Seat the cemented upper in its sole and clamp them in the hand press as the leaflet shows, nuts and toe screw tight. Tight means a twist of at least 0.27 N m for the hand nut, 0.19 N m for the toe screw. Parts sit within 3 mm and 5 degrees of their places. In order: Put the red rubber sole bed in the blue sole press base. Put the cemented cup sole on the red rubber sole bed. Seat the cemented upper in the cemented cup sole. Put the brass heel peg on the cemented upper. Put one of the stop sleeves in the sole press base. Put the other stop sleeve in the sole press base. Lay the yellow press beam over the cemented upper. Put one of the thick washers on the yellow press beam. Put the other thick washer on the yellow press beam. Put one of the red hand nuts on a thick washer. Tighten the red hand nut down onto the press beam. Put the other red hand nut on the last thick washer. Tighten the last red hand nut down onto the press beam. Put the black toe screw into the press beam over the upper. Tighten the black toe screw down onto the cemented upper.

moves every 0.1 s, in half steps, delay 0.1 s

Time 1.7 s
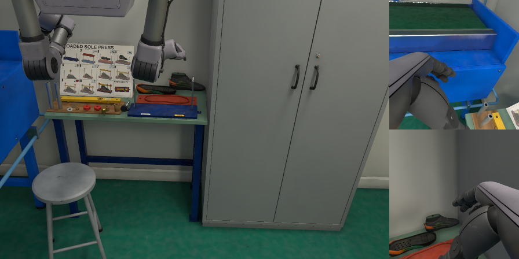C531 R475645655465573558565474572096t515488623i526605624m505606625r484606622l460602603e464610530 L337628629502580560598488513096t515512623i526395624m505394625r484394622l460398603e377611526

hold
R512508477495500496500
R531520443487498488500
R543528413482496481500
R543526407480494480500
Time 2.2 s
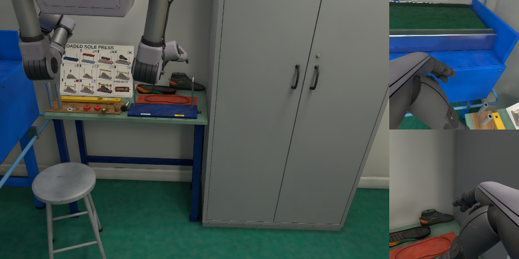C531 R479648647469578554563474574096t515488623i526605624m505606625r484606622l460602603e465610526 L337628629502580560598488513096t515512623i526395624m505394625r484394622l460398603e377611526

R541524406478492479500
R538524403477490480500
R536522399476488482500
R533520400474486481500
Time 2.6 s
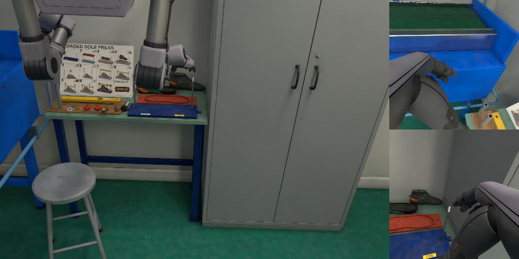C531 R488654627478589539554478581096t515488623i526605624m505606625r484606622l460602603e470609511 L337628629502580560598488513096t515512623i526395624m505394625r484394622l460398603e377611526

R529516399474482481500
R524516398473480482500
R520514400472480484500
R519512402472478484500
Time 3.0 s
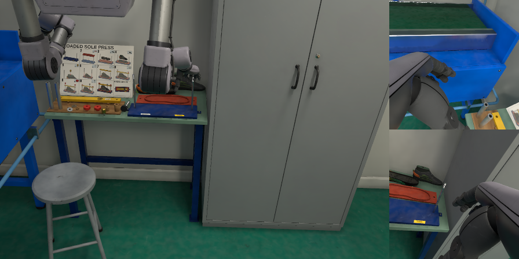C531 R494657605486597520541487590096t515488623i526605624m505606625r484606622l460602603e475605496 L337628629502580560598488513096t515512623i526395624m505394625r484394622l460398603e377611526

R515510404472476487500
R514508405474474488500
R511508406473474490500
R510506407473474490500
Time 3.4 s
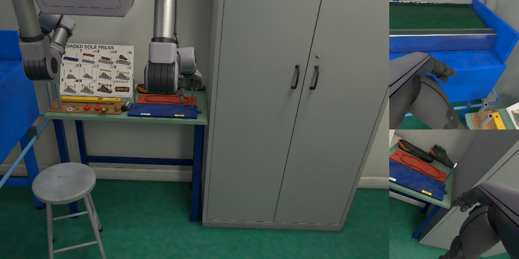C531 R498659585494600500524501597096t515488623i526605624m505606625r484606622l460602603e481599483 L337628629502580560598488513096t515512623i526395624m505394625r484394622l460398603e377611526

R509504409473472490500
R507504410473472492500
R507502410473472492500
R506500412475472494500
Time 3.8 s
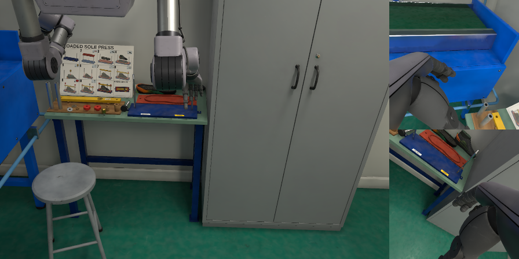C531 R500660565503598481506519598096t515488623i526605624m505606625r484606622l460602603e487591473 L337628629502580560598488513096t515512623i526395624m505394625r484394622l460398603e377611526

R504500435481478496500
R503500467
hold
hold
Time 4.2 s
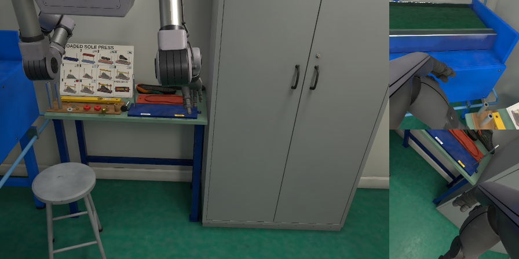C531 R501660554509595472494529596096t515488623i526605624m505606625r484606622l460602603e490585467 L337628629502580560598488513096t515512623i526395624m505394625r484394622l460398603e377611526

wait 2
Lr501511501l500502501
Lr504542494l505524507
Lr505563467l511553495
Lr504552447l512561467
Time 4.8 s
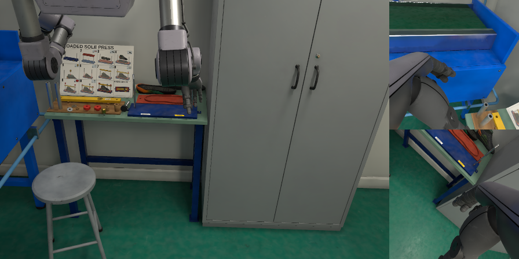C531 R501660554509595472495529596096t515488623i526605624m505606625r484606622l460602603e490585467 L337628629502580560598488513096t515512623i526395624m505394625r486422620l463412609e377611526

Lr501524456l507540453
Lr500504478l502511465
Lr500501493l499498484
Lr500500495l500499494
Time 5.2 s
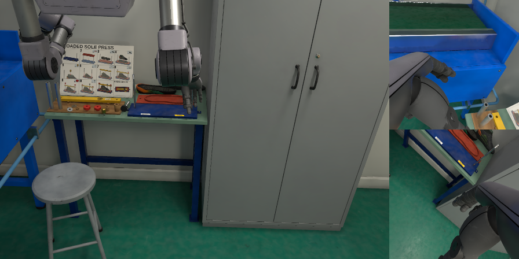C531 R501660554509595472495529596096t515488623i526605624m505606625r484606622l460602603e490585467 L337628629502580560598488513096t515512623i526395624m505394625r489460570l473463564e377611526

B502497496
B507490487
B514479473
B521467459
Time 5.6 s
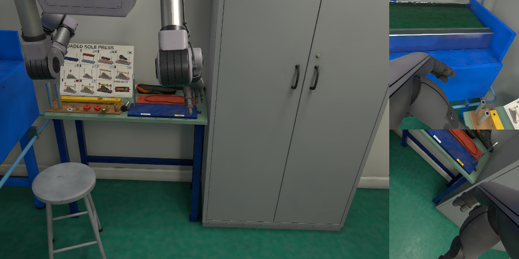C531 R503660554508595471497529596096t515488623i526605624m505606625r484606622l460602603e491585467 L342628632503580560599488511096t515512623i526395624m505394625r489460566l473463560e378611528

B527457446
B530450438
B533444430
B535442427
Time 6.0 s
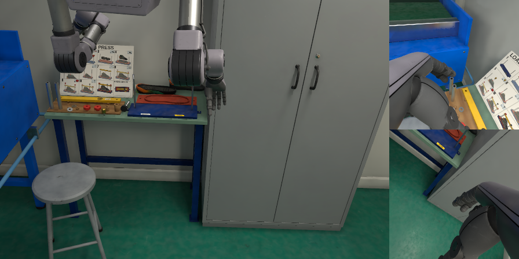C531 R526660552504596471512529595096t515488623i526605624m505606625r484606622l460602603e499585468 L379628654513580559599488495096t515512623i526395624m505394625r489460566l473463560e396611544

B535441426
B534442428
R501500498 B532447434
B528454443
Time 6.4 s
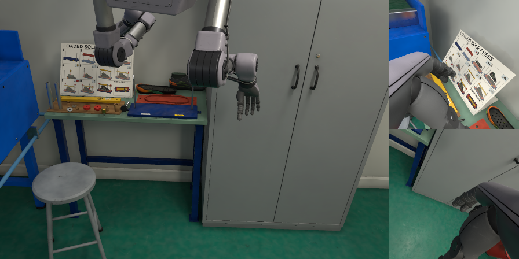C531 R556660543497596471531529591096t515488623i526605624m505606625r484606622l460602603e512585467 L433628674524580555596488475096t515512623i526395624m505394625r489460566l473463560e427611563

B523463453
B517473465
B510484479
hold
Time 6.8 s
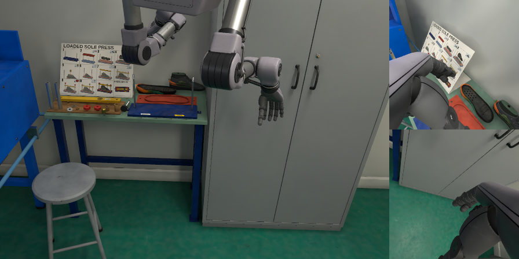C531 R573660535494596471542529586096t515488623i526605624m505606625r484606622l460602603e521585465 L467628681531580551592488463096t515512623i526395624m505394625r489460566l473463560e450611572

hold
hold
hold
hold
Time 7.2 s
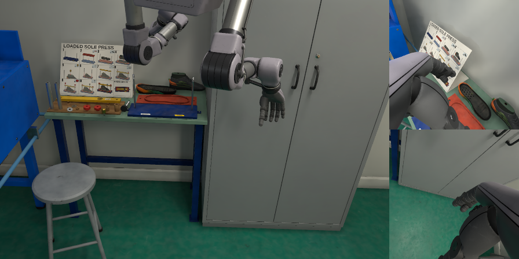C531 R573660535493595471543529586096t515488623i526605624m505606625r484606622l460602603e521585465 L468628681531580551592488463096t515512623i526395624m505394625r489460566l473463560e451611572

hold
hold
R500506500 L500506500
R500514500e500514500 L500514500e500514500
R500524500e501526498 L500524500e502526501
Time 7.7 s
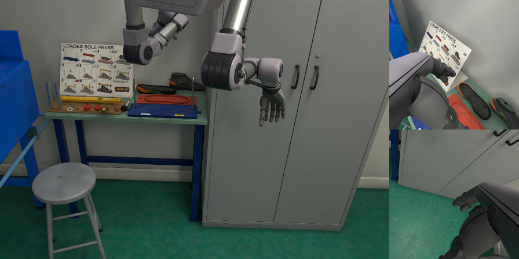C531 R573661535493595471543529586096t515488623i526605624m505606625r484606622l460602603e521586465 L468628681532580551592488462096t515512623i526395624m505394625r489460566l473463560e451611572

R500532500e501536498 L500532500e502538501
R500540500e500540500 L500540500e500542500
R500548500e499546502 L500548500e498544499
R500554500e499546504 L500554500e497542498
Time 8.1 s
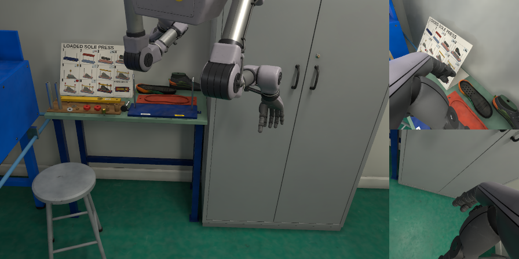C531 R573668535493595471543529586096t515488623i526605624m505606625r484606622l460602603e521592465 L468636681532580551592488462096t515512623i526395624m505394625r489460566l473463560e451618572

R500552500e499546502 L500552500e497544498
R498548499e500544500 L500548500e498544499
R500544500e500544500 L500544500e500544500
R500542500e500544500 L500542500e500544500
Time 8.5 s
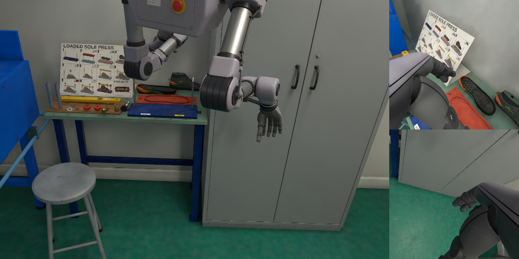C531 R573677535493595471543529586096t515488623i526605624m505606625r484606622l460602603e521601465 L468645681532580551592488462096t515512623i526395624m505394625r489460566l473463560e451627572

R500540500e500542500 L500540500e500542500
R500542500e500542500 L500542500e502544501
R500544500e500544500 L500544500e500544500
R500542500e500544500 L500542500e502544501
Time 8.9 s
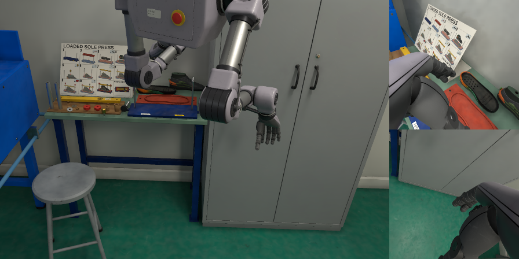C531 R573687535493595471543529586096t515488623i526605624m505606625r484606622l460602603e521610465 L468655681532580551592488462096t515512623i526395624m505394625r489460566l473463560e451636572

R500546500e500544500 L500544500e500544500
R500544500e500544500 L500542500e500544500
R500542500e500544500 L500542500e500544500
R500542500e500544500 L500544500e500544500
